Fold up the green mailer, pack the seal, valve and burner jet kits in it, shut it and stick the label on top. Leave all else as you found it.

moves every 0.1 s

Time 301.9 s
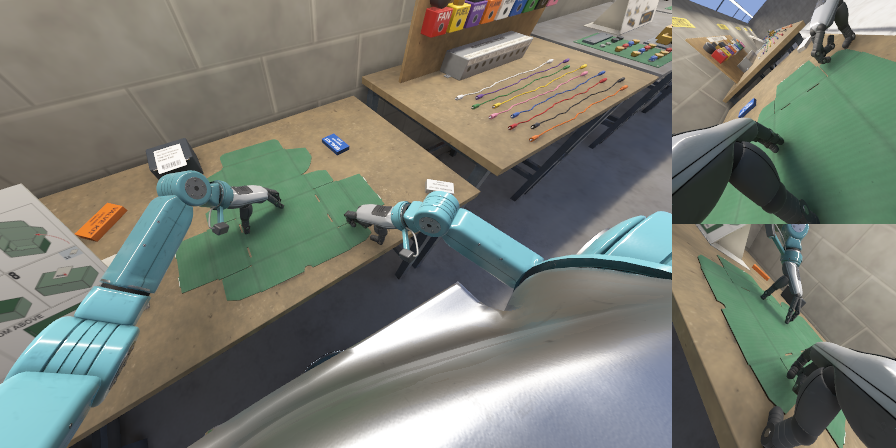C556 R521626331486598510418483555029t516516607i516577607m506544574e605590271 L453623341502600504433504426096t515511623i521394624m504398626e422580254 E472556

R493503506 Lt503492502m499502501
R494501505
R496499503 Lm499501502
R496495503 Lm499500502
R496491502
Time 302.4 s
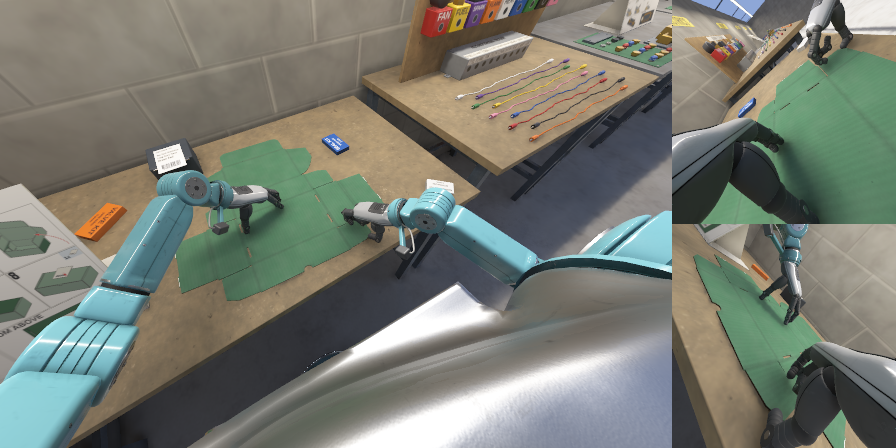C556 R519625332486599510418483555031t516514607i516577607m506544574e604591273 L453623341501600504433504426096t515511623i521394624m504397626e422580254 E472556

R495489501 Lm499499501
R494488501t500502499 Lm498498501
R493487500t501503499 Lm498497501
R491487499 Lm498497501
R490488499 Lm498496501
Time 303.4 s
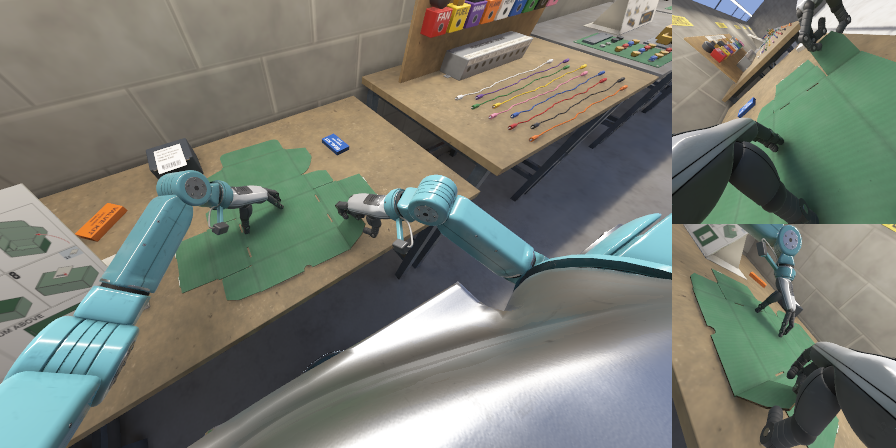C556 R516616330486599510418483555029t517516607i516577607m506544574e601592277 L452623341501600503433503426096t515509624i521394624m504396626e422580254 E472556

Rt500502499
Lt504496501m498493500
Lt504497500m498492500
Lt504498500
hold
Rt499501499 Lm498491499
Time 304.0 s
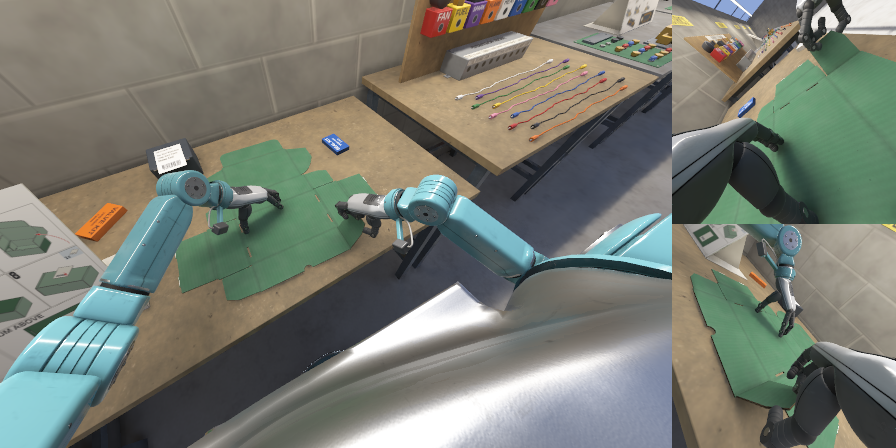C556 R515615330486599510418483555029t517517607i516577607m506544574e601592277 L452623341501600503433503426096t515509623i521394624m504396626e422580255 E472556

hold
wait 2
Lt504497501
Lm499497501
Rt499501499
Rt499501500 Lm499497501
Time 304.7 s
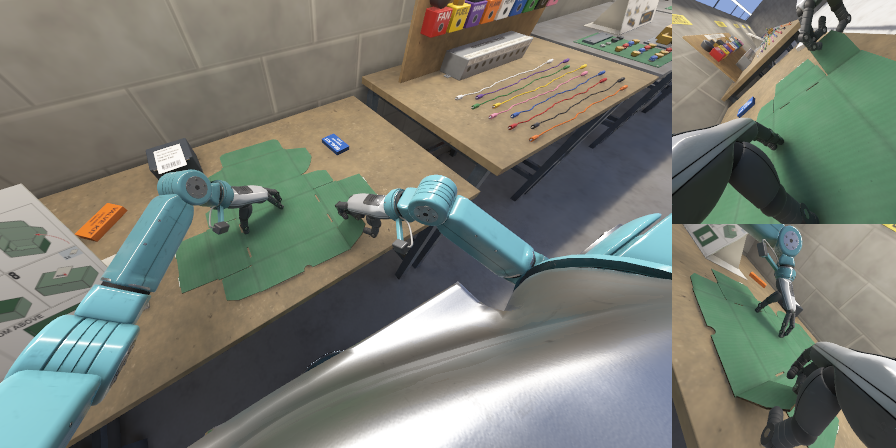C556 R515616330486599510418483555030t516516607i516577607m506544574e601592277 L453623341501600503433503426096t515511623i521394624m504391625e422579255 E472556

Lm499498501
hold
Rt500502499 Lm500498501
Lm500499501
hold
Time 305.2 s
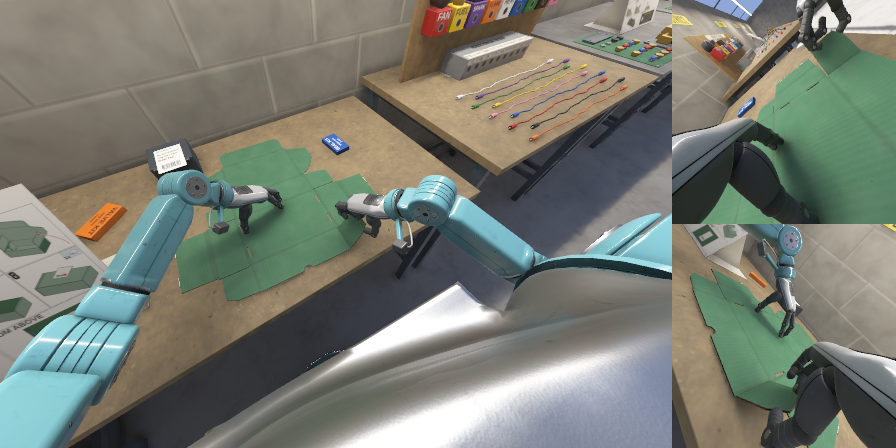C556 R515616330486599510418483555030t515515607i516577607m506544574e601592277 L453623341501600503433503426096t516511623i521394624m504392625e422579255 E472556

hold
Lm500500501
Rt501503499 Lt503497500
hold
R498502503 Lm500501501
R504500499502500503500 Lt505497501
R511499495504500506500 Lt504497500m500502501
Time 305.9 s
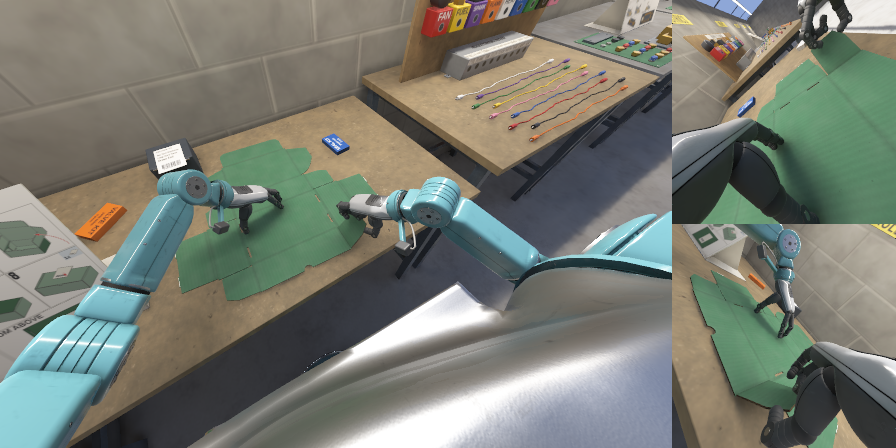C556 R516615329484598511419481555028t516517606i516577607m506544574e603591275 L453623341501600503433503426096t516511622i521394624m504391625e422579254 E472556

R516506496505500508500 Lm499502501
R518516501506500509500t500499500 Lt503496501m499502501
R514523505505500508500t500498501 Lt503497501m499503501
R507524506504501506500 Lm499504502
R491517507 Lt503496501
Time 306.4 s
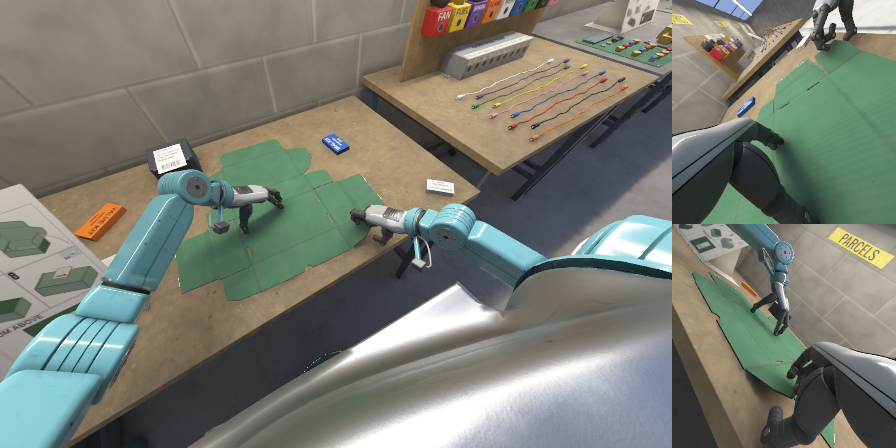C556 R523623329471594519422465553029t516517607i516577607m506544574e611586263 L453623341501600503433503426096t516512622i521394624m504392624e422579254 E472556

R477508506501500501500 Lt502496501m500504502
R467502499e469525500
R464502489t499500500e465527491 Lm500505502
R462502482
R461501481
